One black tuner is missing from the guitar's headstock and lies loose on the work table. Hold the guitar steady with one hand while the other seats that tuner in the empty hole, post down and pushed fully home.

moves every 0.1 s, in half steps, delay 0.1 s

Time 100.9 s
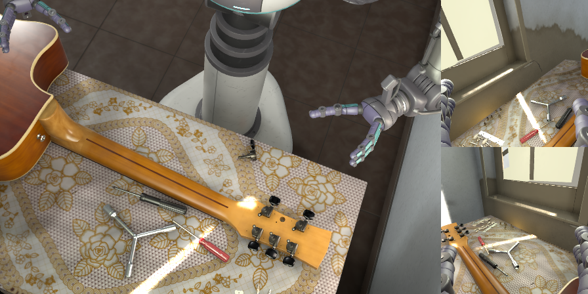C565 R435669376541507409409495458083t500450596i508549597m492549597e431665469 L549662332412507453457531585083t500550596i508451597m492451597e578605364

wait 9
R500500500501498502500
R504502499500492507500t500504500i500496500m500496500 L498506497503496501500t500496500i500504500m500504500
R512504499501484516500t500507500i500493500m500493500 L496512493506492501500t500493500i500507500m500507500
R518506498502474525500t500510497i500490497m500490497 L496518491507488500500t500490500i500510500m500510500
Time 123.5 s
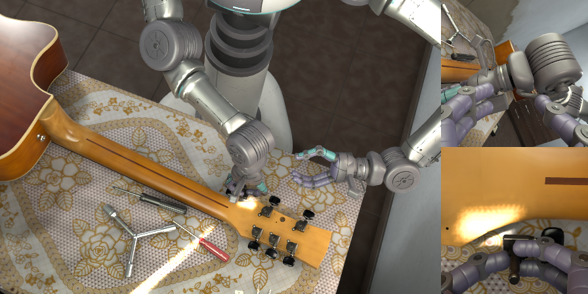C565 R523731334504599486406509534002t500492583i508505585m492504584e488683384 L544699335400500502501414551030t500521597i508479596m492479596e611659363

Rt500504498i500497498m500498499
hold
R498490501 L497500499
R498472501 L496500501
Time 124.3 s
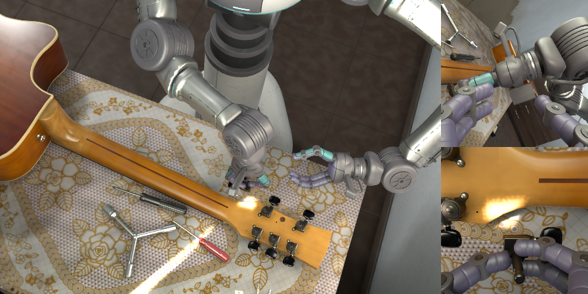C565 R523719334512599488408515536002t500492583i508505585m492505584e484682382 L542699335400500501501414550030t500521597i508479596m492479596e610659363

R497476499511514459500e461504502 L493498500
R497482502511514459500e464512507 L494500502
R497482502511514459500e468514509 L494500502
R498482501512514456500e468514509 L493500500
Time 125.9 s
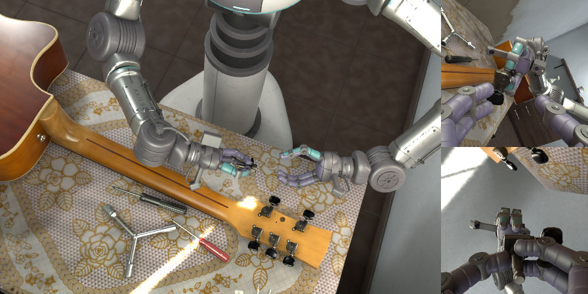C565 R523702335597521484498566575001t500492583i508506585m492505584e462692393 L537699335400500502501414551030t500521597i508479596m492479596e608659361

R501488502509510470500e500512514 L496500501
R501490502506508477500e503512512 L496498501
R501492502504506481500e507512510
R501494502504504485500 L497500499
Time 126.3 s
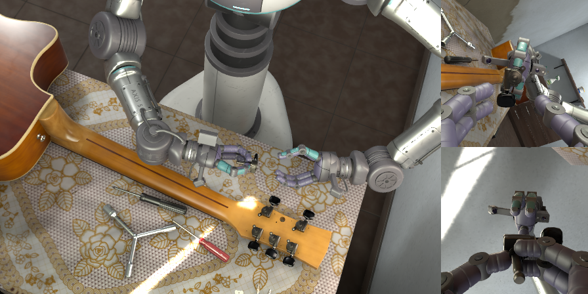C565 R523699335598501479516560578001t500492583i508506585m492505584e462695396 L536699335400500501501414551030t500521597i508479596m492479596e608660360

R500496500503502491500
R500498500
hold
hold
L490498499501504494500
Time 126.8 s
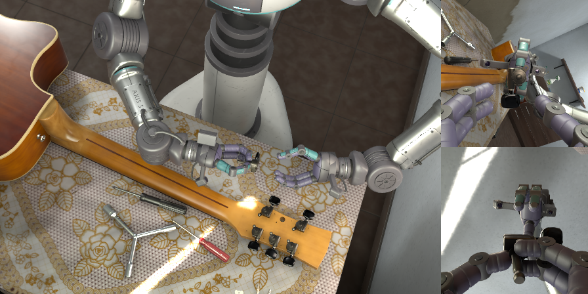C565 R523699335597496477521558579001t500492583i508506585m492505584e463697397 L536699335400500501501414551030t500521597i508479596m492479596e608660360

L480494499502506492500
L473494499502506489500
L471496500502508489500
L471496500502506492500
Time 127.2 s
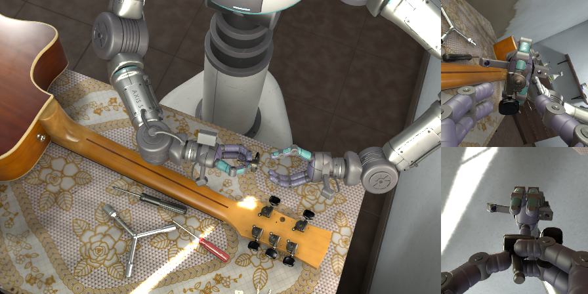C565 R523699335597496477521558579001t500492583i508506585m492505584e463697397 L532699335400506505498413550030t500521597i508479596m492479596e606659359

L477498501501502494500
L482500502
L487500502
L493500500
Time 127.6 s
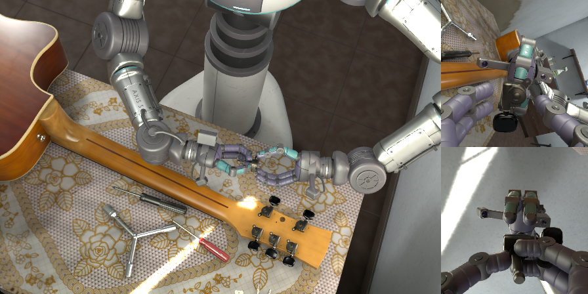C565 R523699335597496477521558579001t500492583i508506585m492505584e463697397 L527698335401510508495413549030t500521597i508479596m492479596e604658356

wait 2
Lt500497499i500501500m500501500
Lt500494499i500504500m500504500
hold
Lt500495500i500504500m500504500
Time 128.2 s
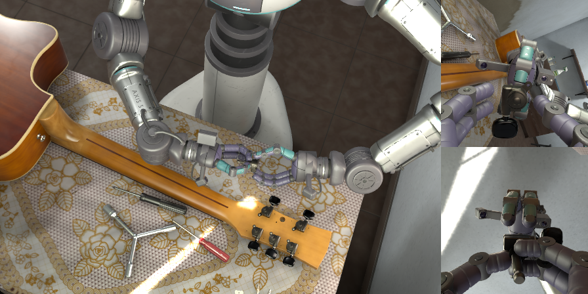C565 R523699335597496477521558579001t500492583i508506585m492505584e463697397 L526699335401510508495413549027t500519596i508480596m492480596e603658356

Lt500496500i500504500m500504500
L498500501t500496500i500504500m500504500
Lt500499500i500504500m500504500
Lt500501500i500504500m500504500
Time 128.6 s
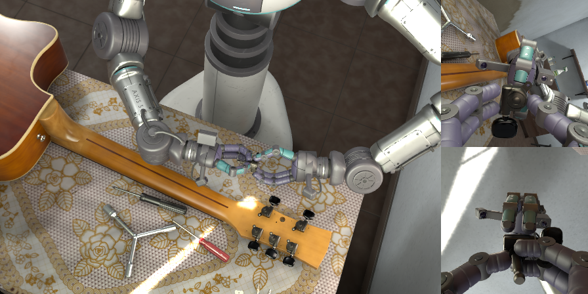C565 R523699335597496477521558579001t500492583i508506585m492505584e463697397 L526699335401510508495413549018t500514596i508485596m492485596e603658356

Lt500498499i500500501m500500501
Lt500490496i500505498m500505498
Lt500482492i500510496m500510496
Lt500479489i500515493m500515493
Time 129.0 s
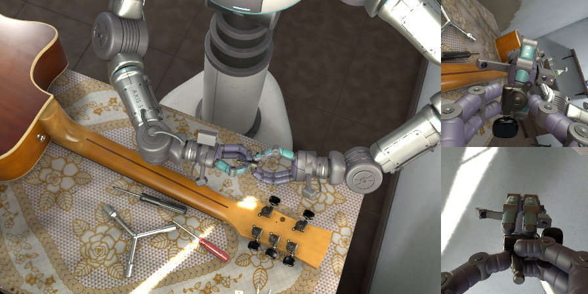C565 R523699335597496477521558579001t500492583i508506585m492505584e463697397 L526699335401510508495413549016t500514596i508486597m492486597e603658355

Lt500481490
Li500515494
hold
Lt500482491
hold
Rt500502499i500497499
Rt500501500i500499500m500499500
Rt500499500i500501500m500501500
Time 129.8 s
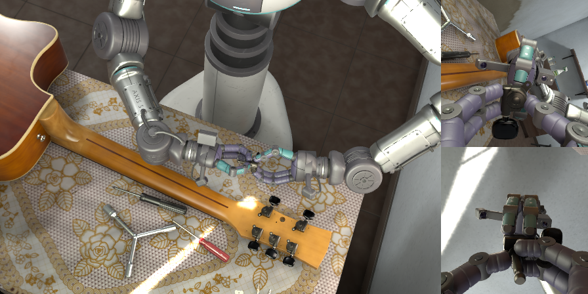C565 R523699335597496477521558579001t500492583i508506585m492504584e463697397 L526699335401510508495413549013t500512595i508487596m492487596e603658355

hold
Rt500499500m500502500
Rt500499500i500501500m500502500
Rt500497500i500503500m500504500
Rt500493500i500509499m500508500
Rt500490500i500513498m500511500
Rt500488500i500513499m500513500
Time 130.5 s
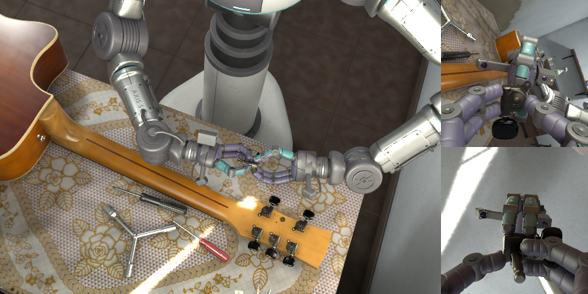C565 R523699335597496477521558579012t500487584i508511585m492510584e463697397 L526699335401510508495413549013t500512595i508487596m492487596e603658355

Rt500488501i500512500m500513500
Rt500488500i500510501m500512501
Rt500491500i500508501m500509501
Rt500495500i500505501
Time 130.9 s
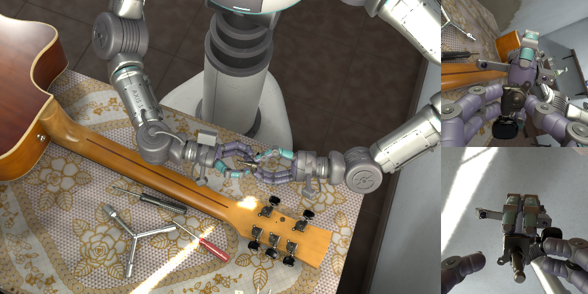C565 R523699335597496477521558579040t500474584i508525585m492524585e463697397 L526699335401510508495413549013t500512595i508487596m492487596e603658355

hold
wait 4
R498500501
R494500502 L504498499
R476504507501502502500 L523496494499500498500i500516493
